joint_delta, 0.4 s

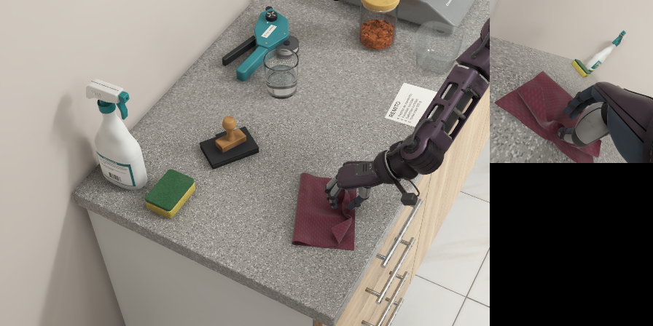R joints 52 95 -88 124 8 -46 97, 400 -411 937, 23 -9 -97, 90 -36 24, 21, tips 13 23 104, 20 56 106, 5 56 105, -8 34 54, -19 34 48. Torso joints 717. Camera 757 489 2144, -12 -66 -75, -97 24 -5

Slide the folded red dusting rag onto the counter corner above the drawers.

R517511561498642503375499t500500500i500501500m500500500r500500501l501499502
